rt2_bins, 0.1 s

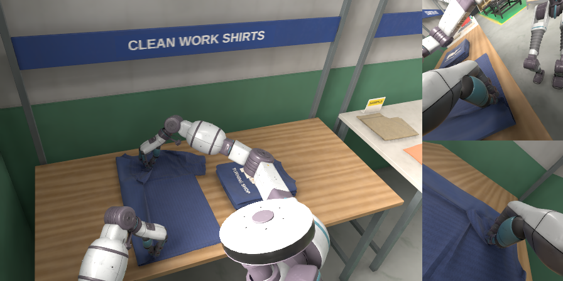R 882 -426 47, 4 5 -100, 67 74 7, 0, tips 21 50 154, 28 66 156, 6 62 156. L 563 -45 37, 0 0 -100, 62 78 0, 0, tips 21 -48 155, 32 -62 155, 5 -62 155. Base. Camera 49 607 1262, 34 -70 -62, -87 -49 8

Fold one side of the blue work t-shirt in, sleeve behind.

0 127 128 126 128 128 130 255 128 128 128 128 128 128 128 128 128 128 128 127 128 128 128 255 128 128 128 128 128 128 128 128 128 128 128 128
